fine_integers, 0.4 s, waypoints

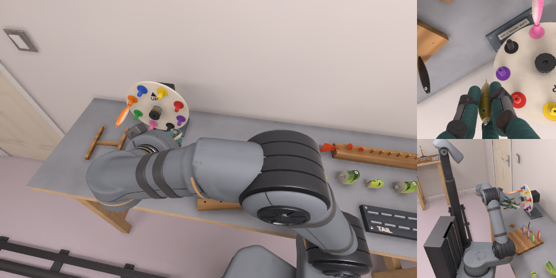R 259 493 195, 72 31 -62, -50 85 -16, 16. Base. Camera 2 210 667, 51 33 -79, 55 -84 0
25887,49308,19531,-6667,21393,1058,1560,0,0,0

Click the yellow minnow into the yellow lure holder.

23984,54039,22531,-5298,17130,1408,0,-1,5,-5
